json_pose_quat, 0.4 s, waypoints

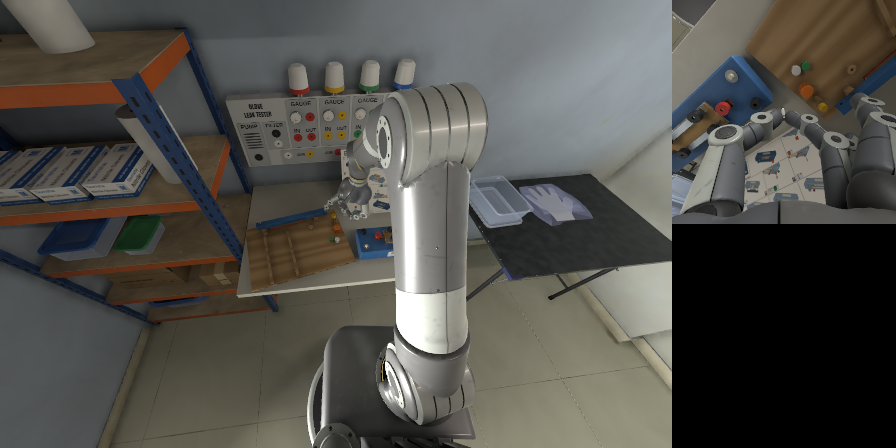R 587 108 1014, 4 6 -100, 53 85 7, 1, tips 0 -14 175, 30 95 176, 0 11 178, -30 103 173. Base. Camera 15 157 1683, 61 1 -79, 2 -100 0
{"arm": {"position": [0.587, 0.108, 1.014], "rotation": [0.013, 0.275, 0.961, 0.034], "gripper": 0.001, "thumb": [0.000, -0.014, 0.175], "index": [0.030, 0.095, 0.176], "middle": [0.000, 0.011, 0.178], "ring": [-0.030, 0.103, 0.173]}, "base": [0.000, 0.000, 0.000]}

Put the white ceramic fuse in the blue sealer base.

{"arm": {"position": [0.572, 0.056, 0.992], "rotation": [0.021, 0.405, 0.913, 0.037], "gripper": 0.000, "thumb": [0.000, -0.009, 0.173], "middle": [0.000, 0.002, 0.174], "ring": [-0.030, 0.108, 0.170]}}
